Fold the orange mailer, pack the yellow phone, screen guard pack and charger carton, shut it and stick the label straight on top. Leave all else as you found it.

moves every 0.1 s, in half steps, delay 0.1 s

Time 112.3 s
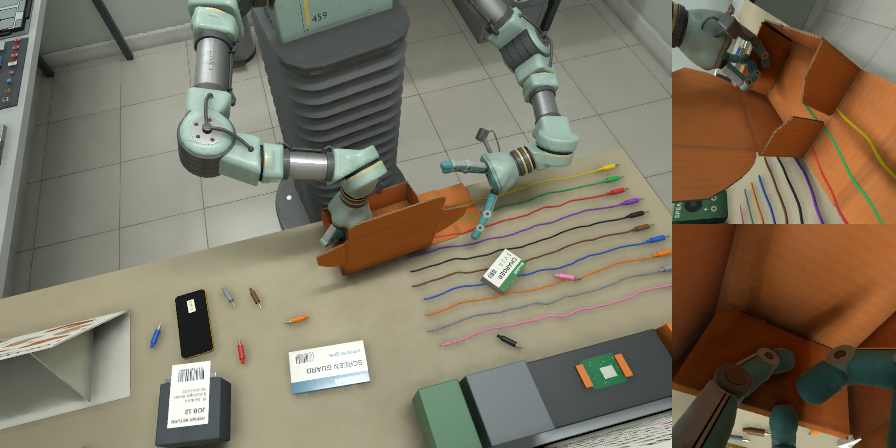C561 R490727371480598490526496404008t500500647i516509608m485509608e435646376 L551713390410538478499549587142t500609627i596445629m404445629e601687473

L535452519498498451500
L532454518497498453500
L528458517498498457500
L525464514498498465500
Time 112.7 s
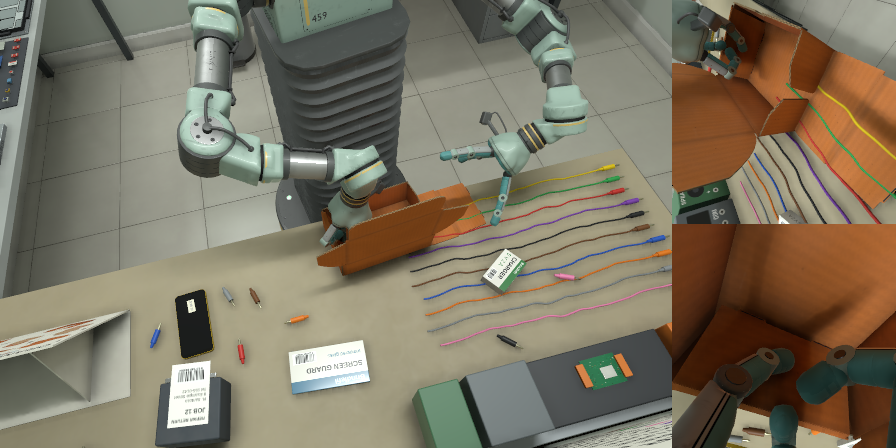C561 R490727371480598490526496404008t500500647i516509608m484509608e435646376 L557707393423559476511549586142t500609627i596445629m404445629e609678476

L519470509500498471500
L512478507500498479500
hold
hold
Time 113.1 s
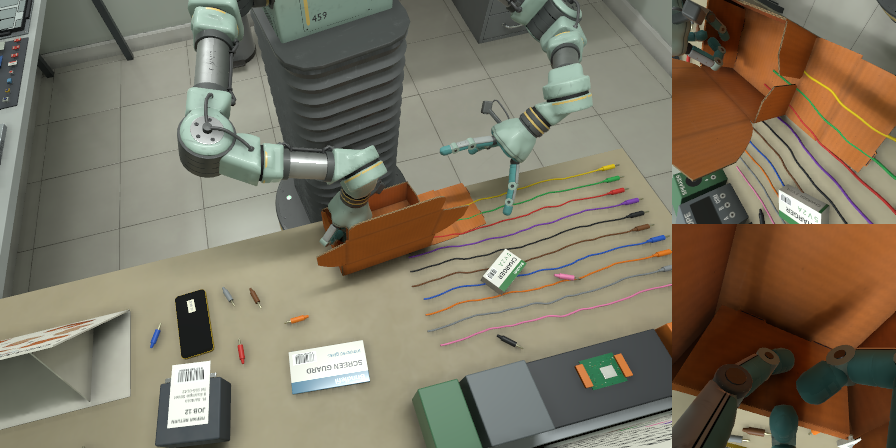C561 R490727371480598490526496404008t500500647i516509608m484509608e435646376 L561703395433569475517548586142t500609627i596445629m404445629e613671478

hold
hold
Rm505505504
hold
hold
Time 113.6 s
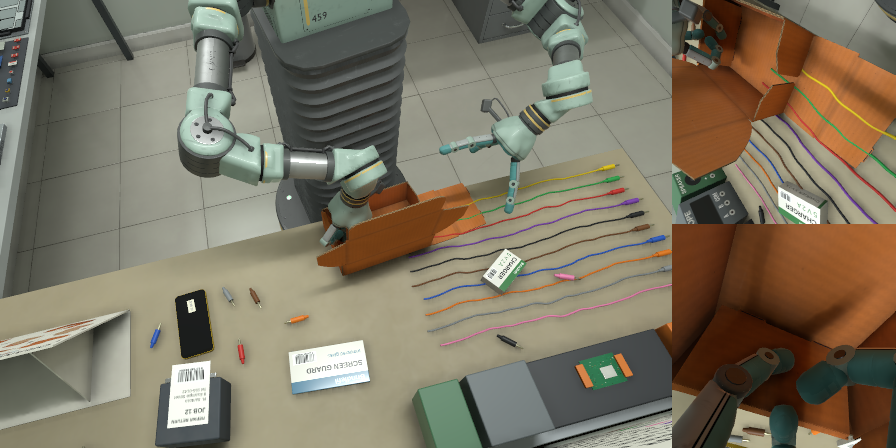C561 R490727371480598490526496404009t500500647i516509608m484509608e435646376 L561702395434570475518548586142t500609627i596445629m404445629e614670478

L497500497
Rm505504504
hold
hold
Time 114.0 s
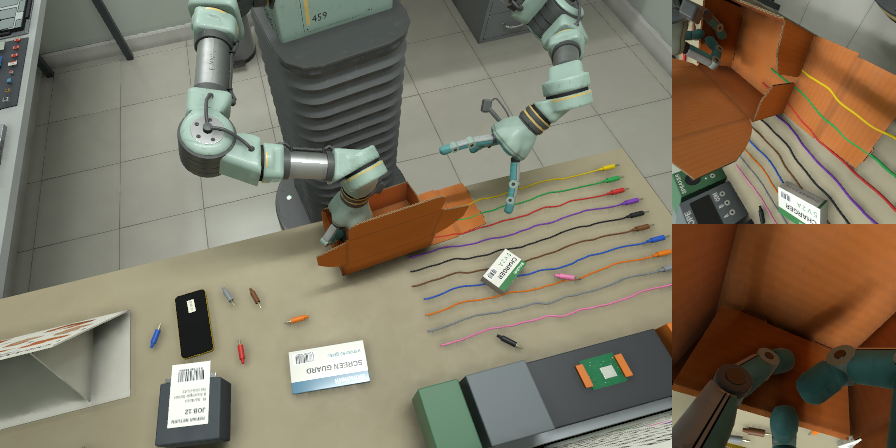C561 R490727371480598490526496404009t500501647i516509608m484509608e435646376 L561702395434570475517548586142t500609627i596445629m404445629e613670478

Rt500499500
Lt500490509i494503506m506503506
Lt500459525i473514520m524514519
Lt500426529i442529528m556533528
Lt500402513i434534522m565538523
Rm506503504 Lt500396483i442530510m557533511
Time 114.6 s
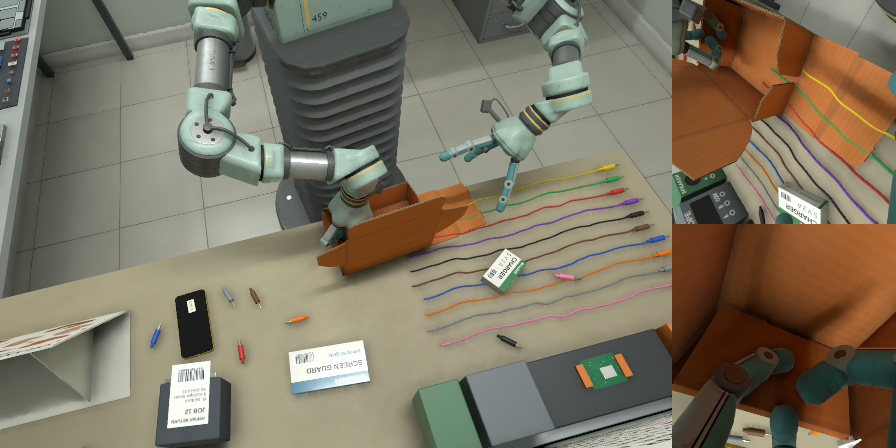C561 R490727371480598490526496404009t500500646i516509608m484509608e435646376 L561702395434570475517548586142t500574650i574456646m424456645e613670478

Rt500499501
Lt500461478
Lt500490492i492504498m508505497
Lt500509506i491507489m508505490
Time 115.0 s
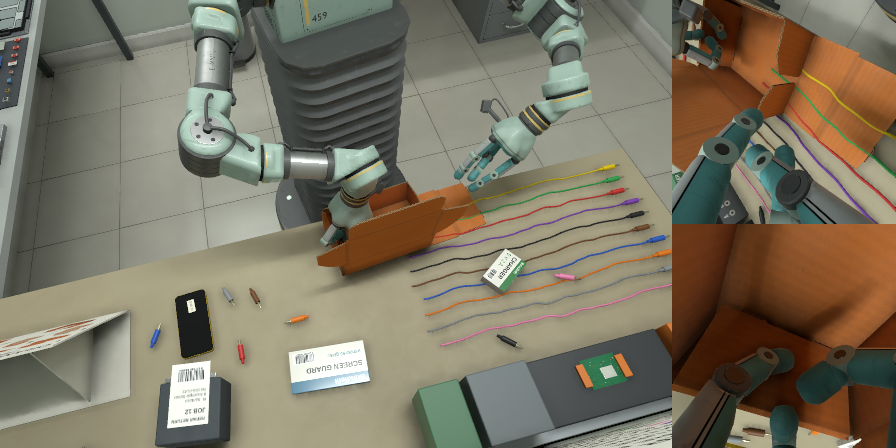C561 R490727371480598490526496404009t500500647i516509608m484509608e435646376 L561702395434570475518548586035t500472635i519485656m479488657e613670478

Rm506503503 Lt500521513i495506472m508504472
Lt500527513i501504458m500499457
Lt500518507i507499466m494496462
Lt500515507m496495478
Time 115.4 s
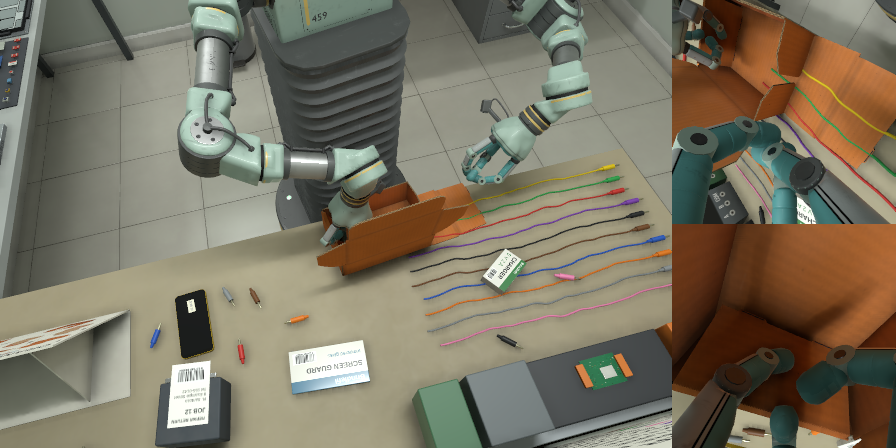C561 R490727371480598490526496404009t500500647i516509608m484509608e435646376 L561702395434570475518548586015t500483640i514494627m486495626e613670478

Lt500508503i502497489m498497494
Rm507503503 Lt500505501i502498495m498499497
L498498499i502499497
L482498495503498495500
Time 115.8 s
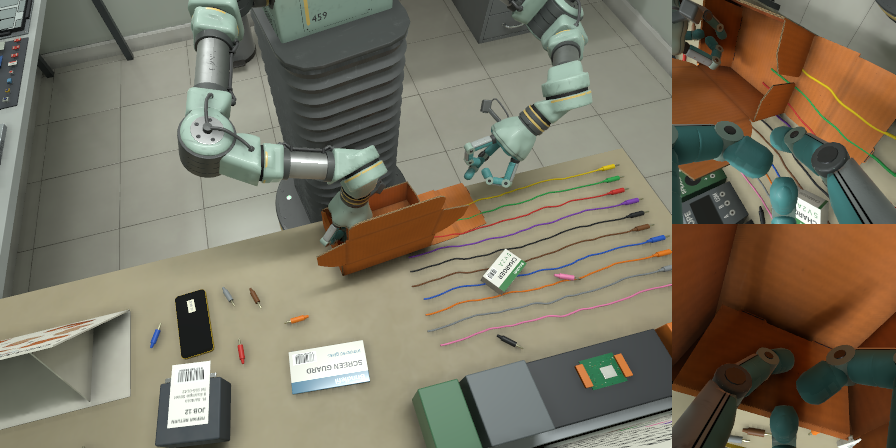C561 R490727371480598490526496404009t500500647i516509608m484509608e435646376 L561702395434570475518548586009t500498646i515491609m484491610e613670478

L459496489507496488500
L428496479513490480500
L400494470518486470500
R491522505511496495500 L377494462523482464500
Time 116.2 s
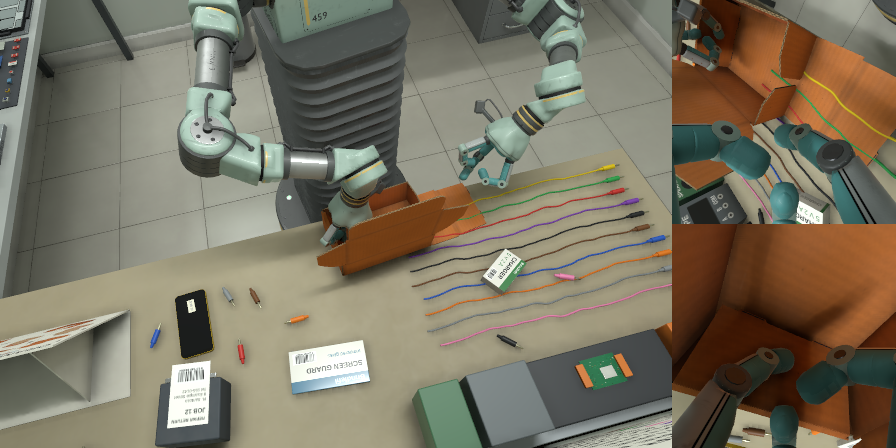C561 R490727371480598490526496404009t500500647i516509608m484509608e435646376 L557702394437574475518545588009t500500647i516490608m483491608e613669475

R483516499513492488500 L363494458526482459500
R477510494515490481500 L363512456524484460500
R472504489515488479500m506502503 L369540456523486462500
R472504489513490482500 L385574462518490468500
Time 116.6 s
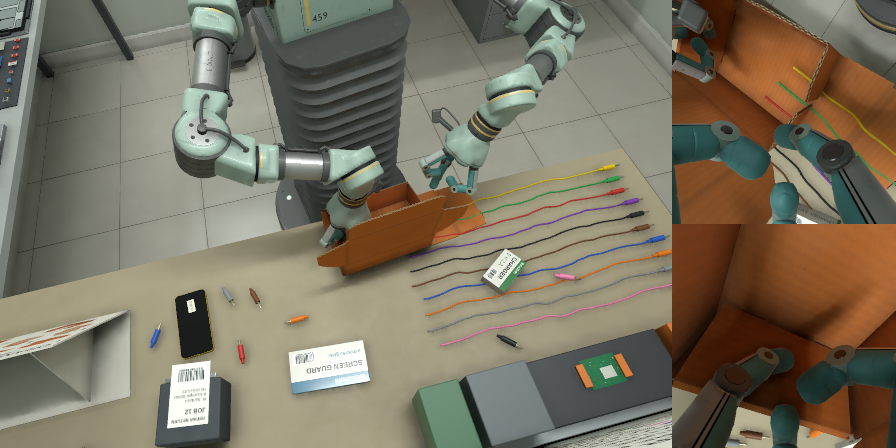C561 R489726370485599492528497404007t500500647i516509608m487509608e429646376 L536703388457588482517528594010t500500647i517490608m483491608e601662451

L401600468515492473500
Rm503501503 L423614472509496479500
Rm502502503 L441618475506498486500
Rm500501503 L461608480
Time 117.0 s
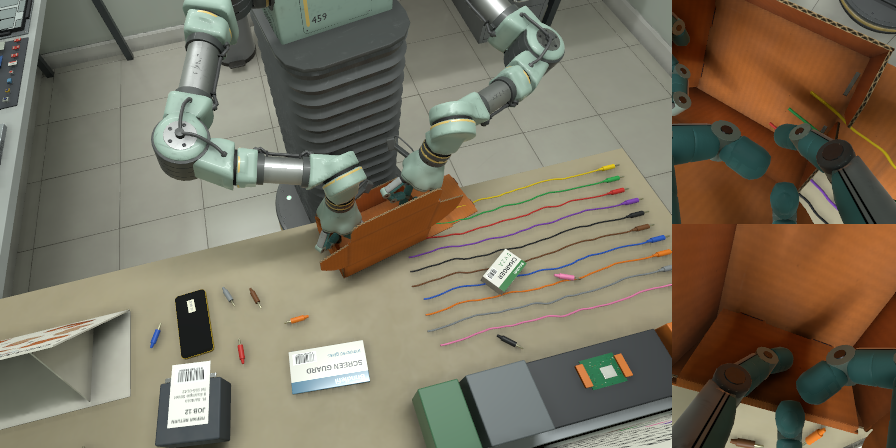C561 R487725369492600495531498405006t500499647i516509608m491510608e424647376 L522718383470595487517518597010t500500647i517490608m483491608e587667440

R495510505504498501500m499501503 L478592488e449560498
Rm498500503 L491572496499500498500e469552509
Rm497500503 L497556503m500499500
Rm496500503 L501544510
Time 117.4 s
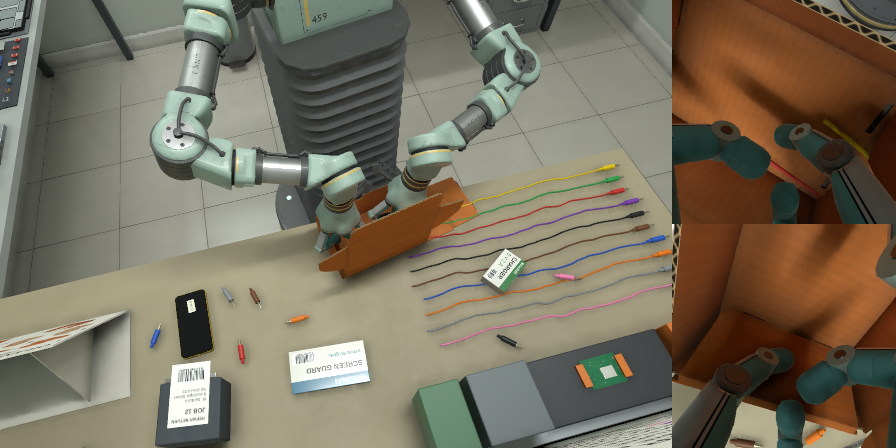C561 R486725369492600495532498405006t500500647i516509608m490510608e424647376 L518731381473595488517517597010t500500647i517490608m483491608e582673440

Rm496499503 L502536516
Rm496500502 L502526516
Rt500499500m495500502
Rm495500502 L502518508
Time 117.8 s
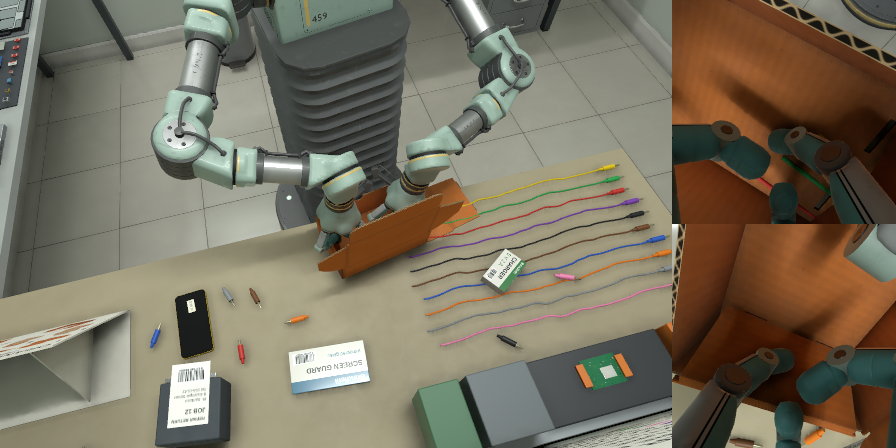C561 R487725369492600495532498405007t500500647i516509608m488510609e424647376 L518735382472595487517518597014t500494642i517490608m483490608e581677442

Rm495500502 Lt500509506
Rm495499502 Lt500511507
Lt500512508
Lt500514509
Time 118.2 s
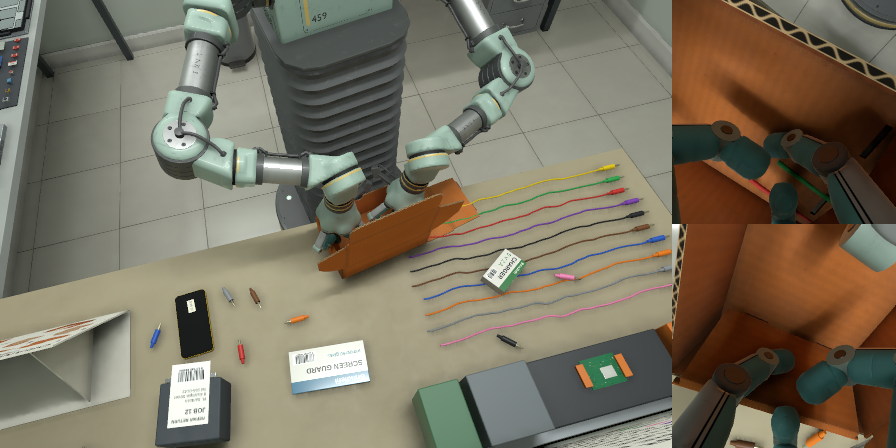C561 R486726369492600496532499405010t500501646i516509608m483510608e424647377 L518736383472595487517518597016t500491640i517490608m483490608e582677442

R495504495503496497500 Lt500515509
R490502488503490497500 Lt500516510
R489504482502486499500t500498501 Lt500518511
R486506481498488507500t500499501m500500502 Lt500519511
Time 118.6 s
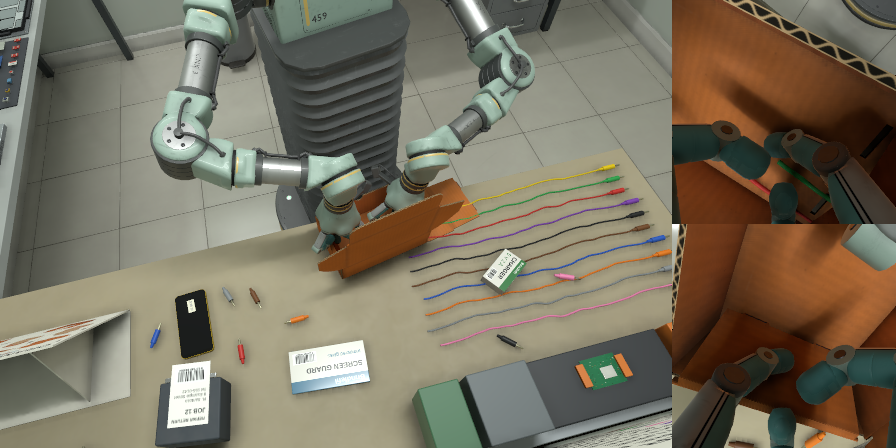C561 R486726369493600497534499406011t500499647i516509608m481509609e423648377 L518736383472595487517519597015t500492641i517490608m483490608e582677442

R484510482493490519500m501500501 L503514503
R484516486488494530500m502500500 Lt500520511
R482516488484498538500t500501500 Lt500521512
R483516490483500542500t500501500m503500499 Lt500523512
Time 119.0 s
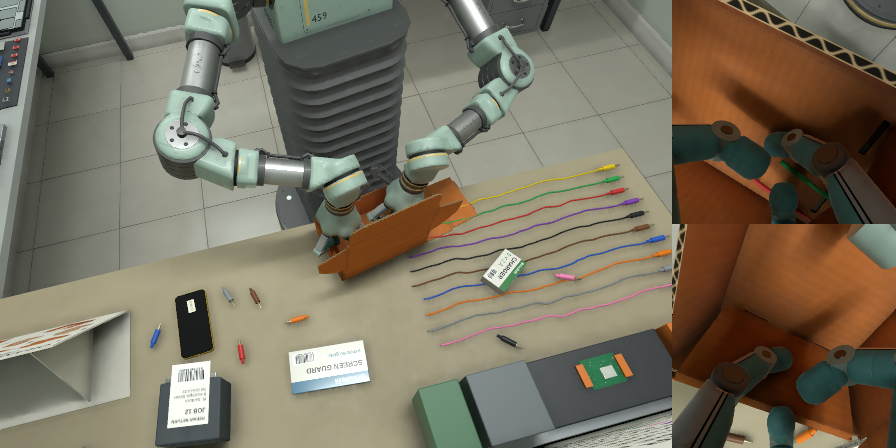C561 R486726367488599494539499408011t500499647i516509608m481509610e426647376 L518736383472595486517519597015t500492641i517490608m483490608e581677442

R483516490482500540500 Lt500524512
R483512490485500535500t500499502 Lt500525512
Rm502500499 Lt500526513
R483510490494500516500t500497503 Lt500528513
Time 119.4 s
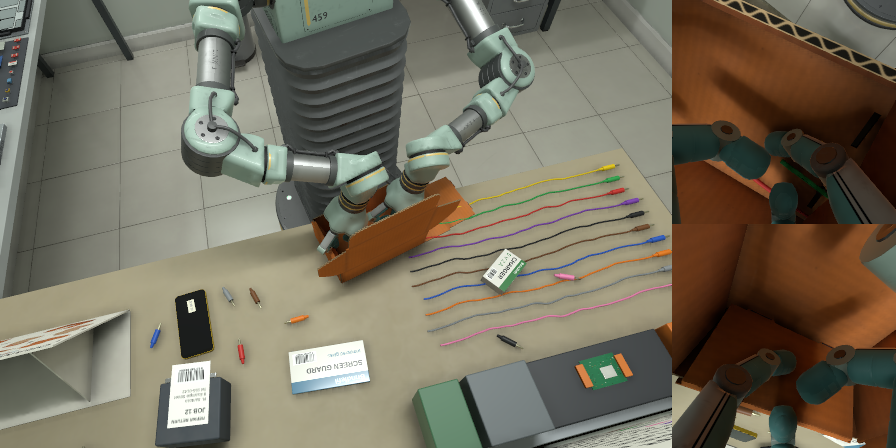C561 R485727367469594486539500408011t500502645i516509608m483509609e438644375 L518735382472595486517519597015t500492642i517490608m483490608e581677442

Rt500495503m502500499 Lt500529513
Rt500495503m501500499 Lt500530512
Rm501500499 Lt500530512
Rt500494504 Lt500531512
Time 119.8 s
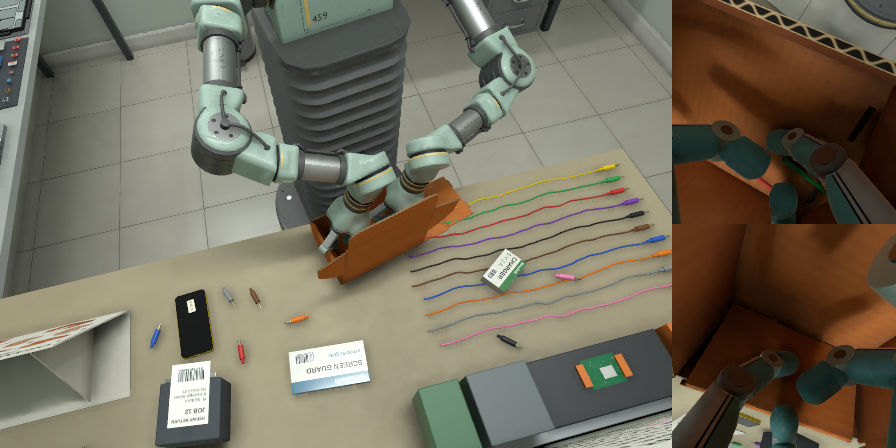C561 R485727367464592484540499408011t500504645i516509608m484509609e442644376 L518735382472595486517520597014t500494644i517490608m483490608e582677442

Rt500493504 Lt500532512
Lt500532512
Rt500492504m500500499 Lt500533512
R486504494503500495500 Lt500534512
R487500491507496488500t500491504 Lt500535512m500501500
R487496489512494478500t500490505 Lt500535512
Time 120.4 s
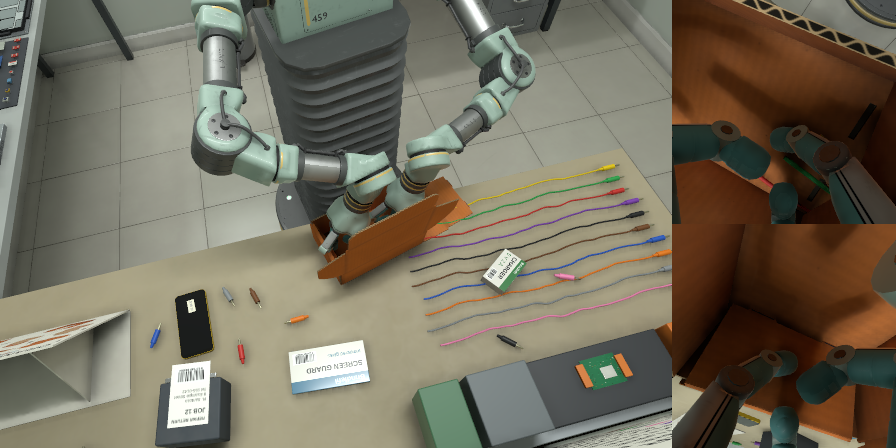C561 R485727366466593484540499408010t500502646i516509608m484509607e440644375 L518735382472595486517520596012t500497645i517490608m483490608e582677442

R486492487516490468500t500490505m499500501
R486490487520490461500
R488488487522490459500t500492504
R488488489523492456500
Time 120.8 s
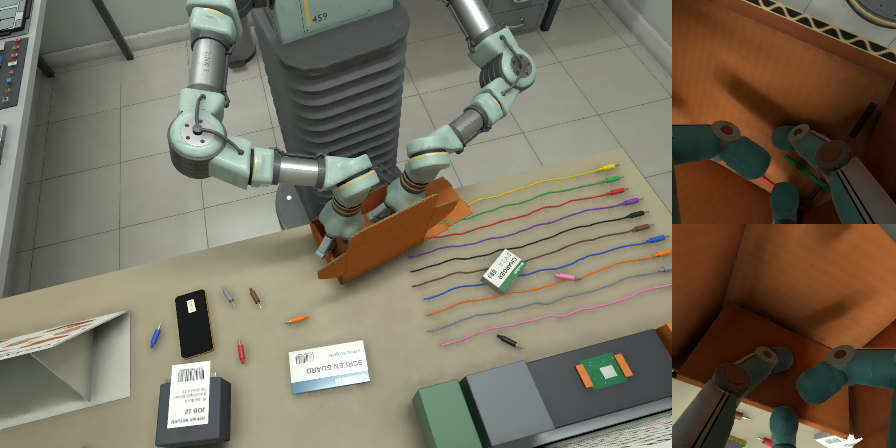C561 R485726365481598490544500410010t500498648i516509608m484509608e431645376 L518734382472595486517520597011t500498645i517490608m483491608e582677442

R489488491525494456500 Lt500533511
R488490493524496454500t500497501
R490492494526498453500
R491494496526498453500t500499500 Lt500532511
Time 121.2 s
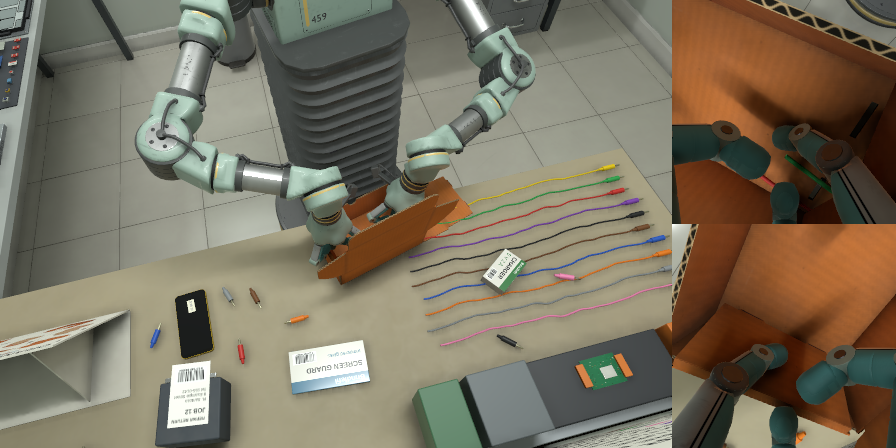C561 R484725364504600502546500411013t500495649i516509608m483509608e417648378 L518734382472595486517520597010t500499645i517490608m483491608e582677442

R493496498524500454500t500501499
R495496497523500456500t500502499
R495496497518500462500t500503499
R497506497513500471500t500503499
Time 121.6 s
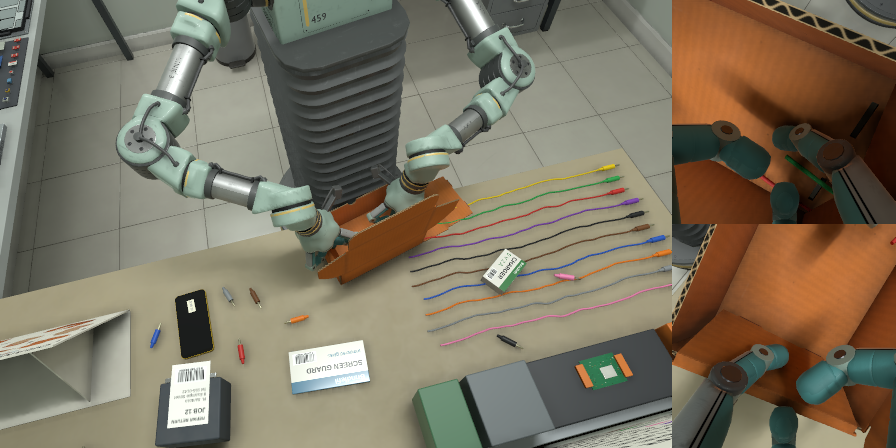C561 R484724364527595514546500411012t500495649i516509608m483509608e405653382 L518734382472595486517520597010t500499645i517490608m483491608e582677442

R498522499t500504498
R499528498499500498500t500505497
R499528498493500512500t500505498
R498524501487498527500t500504498
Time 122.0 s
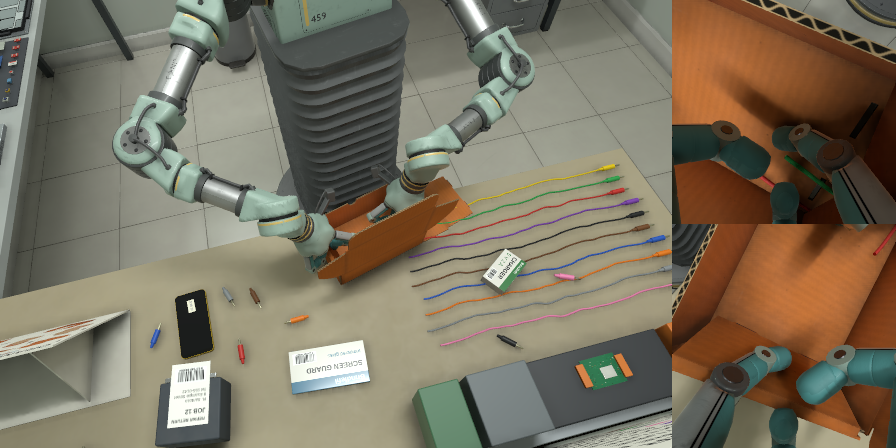C561 R484725364535592517546499411010t500498647i516509608m484509606e402657384 L518735382472595486517520597011t500498645i517490608m483491608e582677442

R496522501481498537500
R496520499479498543500t500503498m500500503
R496518499476498546500t500503499 Lt500533512
R494516500476498546500
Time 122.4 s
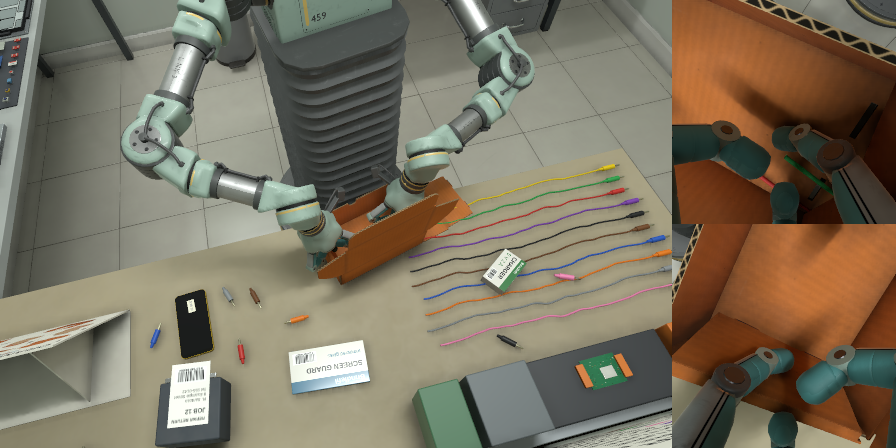C561 R484726364516598508545500411010t500500646i516509608m482509604e410653381 L518735382472595486517520597011t500498645i517490608m483491608e582677442

R491516498476498546500m502501504
R488516495477498544500m503501504
R487516491480498539500m504501504
R485514492485498529500t500501500m504502505
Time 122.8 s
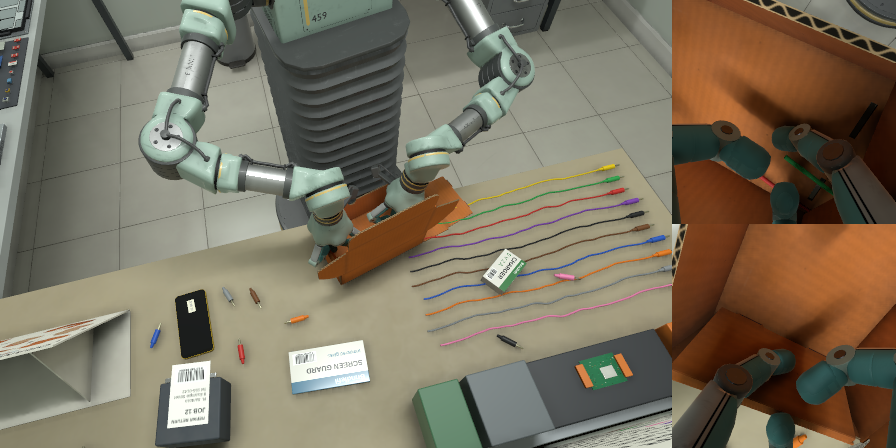C561 R484727364495600496546499411012t500501646i516509608m480509606e420649377 L518734382472595486517520597011t500498645i517490608m483491608e581677442

R485514490491500519500
R483514490495500512500t500501500m505502505
Rm505502506 Lm500499500
Rt500500499m506502506 Lt500534512
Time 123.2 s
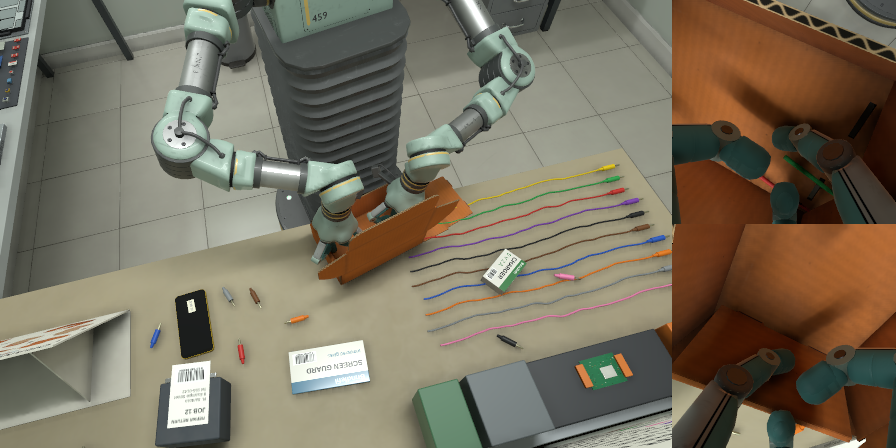C561 R484727364489599493546499411011t500501647i516509608m480509608e424648377 L518734382472595486517520596010t500498645i517490608m483491608e581677442

Rt500500499
Rm507503506
Rt500501500m507503506
Rm508504506
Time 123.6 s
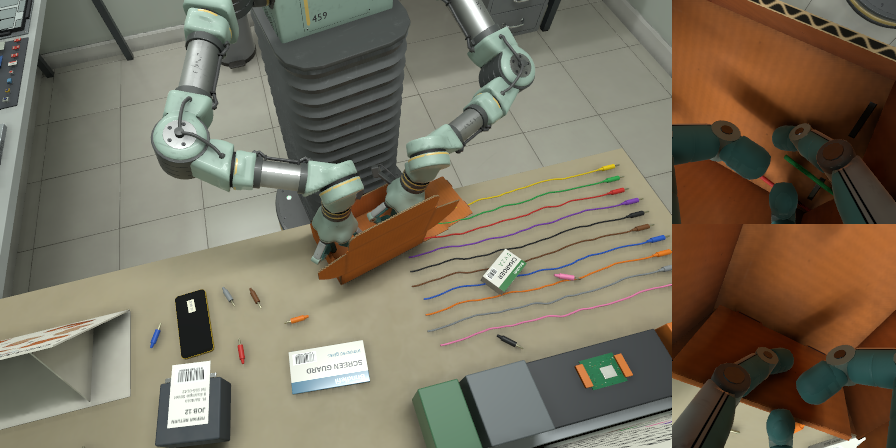C561 R484727364489599492546498411010t500500647i516509608m481509607e423648377 L518734382472595486517520596010t500499645i517490608m483490608e582677442

hold
R484516494
R486514496499500511500
R489512497496500514500t500501499m508505506
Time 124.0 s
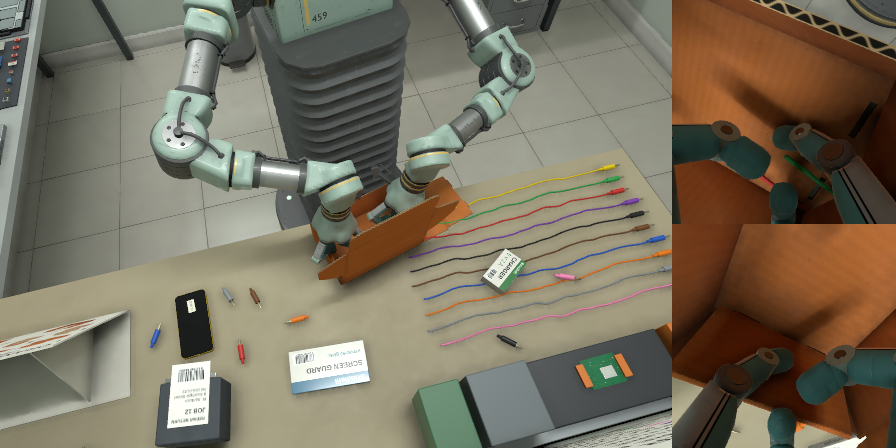C561 R484726364489599492546498411010t500500647i516509608m482509607e423648377 L518734382472595486517520596010t500499645i517490608m483490608e582677442

R491514498496500516500
R494518500m508505506
R494524500
R491530498
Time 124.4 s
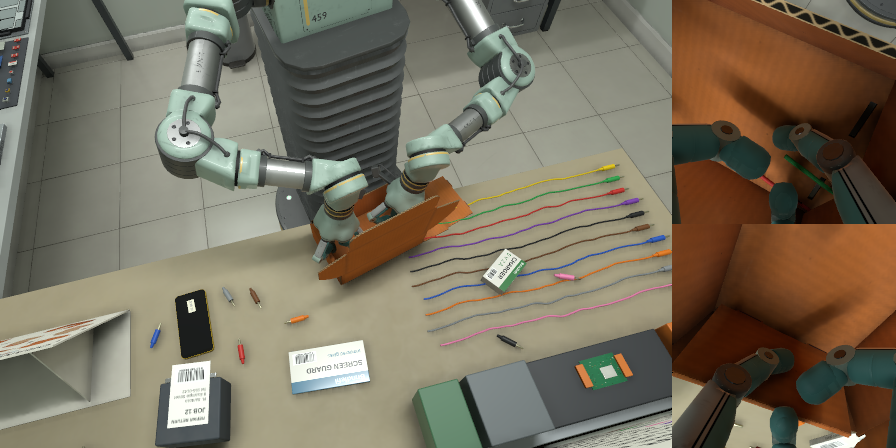C561 R484726364485598490545498411010t500500646i516509608m483510608e426647376 L518734382472595486517520596010t500499645i517490608m483490608e582677442

R491530498 Lt500533512
hold
R491530498
hold
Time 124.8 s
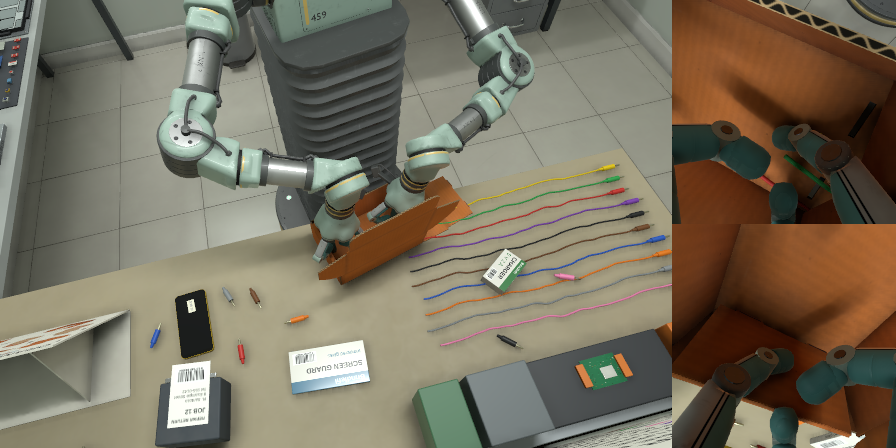C561 R484726364485598489545497411010t500500646i516509608m483510608e427647376 L518734382472595485517520596011t500498646i517490608m483490608e581677442

Lt500534511
Lt500535511
hold
Rt500501500m508503506 Lt500535511
hold
Lt500534511
R491528498t500501501
R491516498508498498500
R494504500511498488500
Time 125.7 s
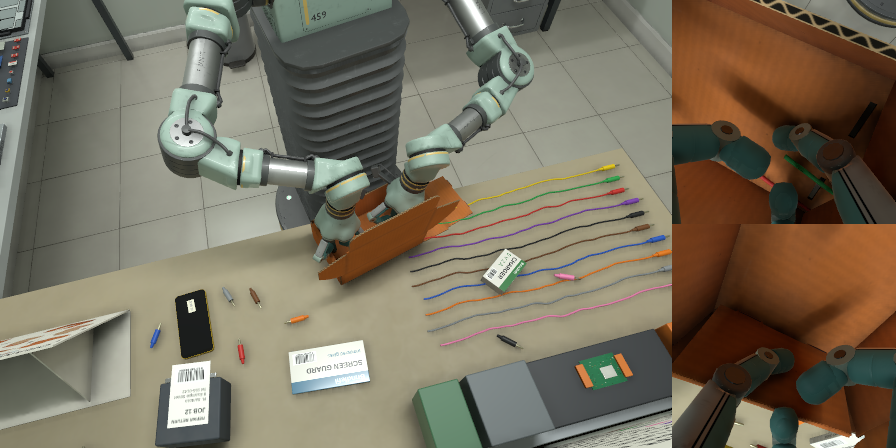C561 R484726364485598489545498411010t500501647i516509608m483510608e427647376 L518734382472595485517520596010t500499645i517490608m483490608e581677442

R494492500518498476500
R494486500522498467500t500499500 Lt500533512
R492484500526498459500
R494486500527498455500m504502503
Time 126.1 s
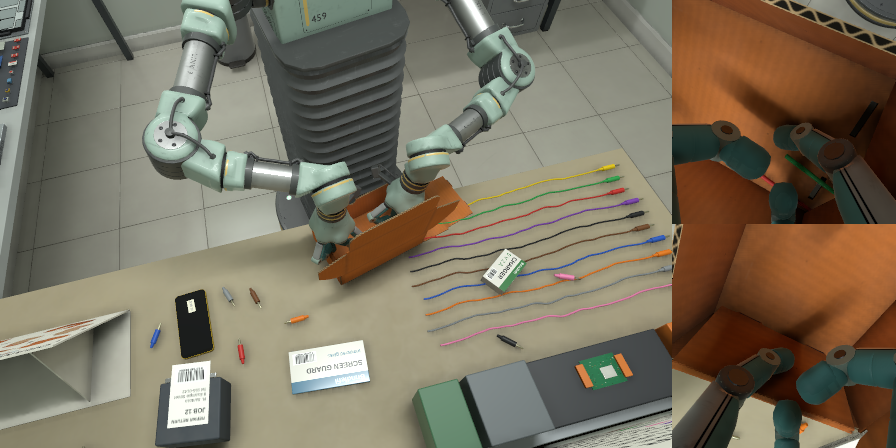C561 R484725364497600497545499411007t500500647i516509608m489510611e420647377 L518734382472595486517520597010t500500645i517490608m483490608e582677442

R494490500526498453500t500500499m502502502
R493492498526498453500m501500501
R491494496525498456500m499500500 Lt500531511
R491498496522498460500m498499499
